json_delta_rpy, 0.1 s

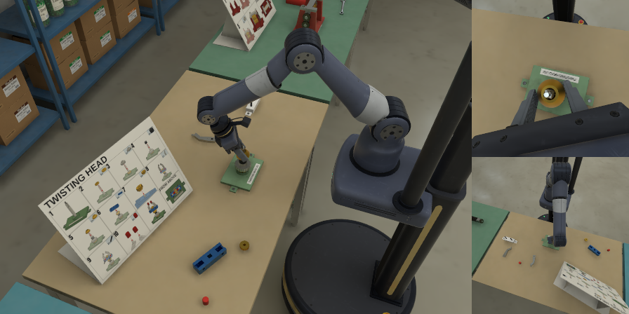R 481 122 105, -42 -23 -88, -48 88 1, 46. Base. Camera 152 1077 1152, 24 -64 -73, -94 -35 0

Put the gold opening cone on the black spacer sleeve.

{"arm": {"position": {"x": 0.1, "y": -0.4, "z": -3.6}, "grip": 0.33}}
